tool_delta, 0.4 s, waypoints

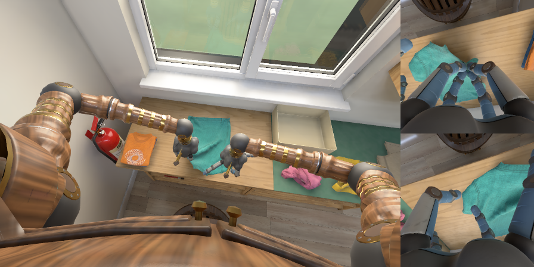R 163 950 310, 0 100 0, -34 0 94, 40, tips 0 -33 179, 146 0 157, 0 27 179, -146 0 158. L -71 922 364, -1 100 0, -91 -1 -41, 4, tips 0 12 179, 11 -3 179, 1 -11 179, -14 0 179. Base. Camera 1895, 0 88 47, 100 0 0

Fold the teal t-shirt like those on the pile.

R507502507500500499485t500509498i498500503m500493497r502500502 L500500500500500500496t500472481i463503472m499538470r538500472 B500500500
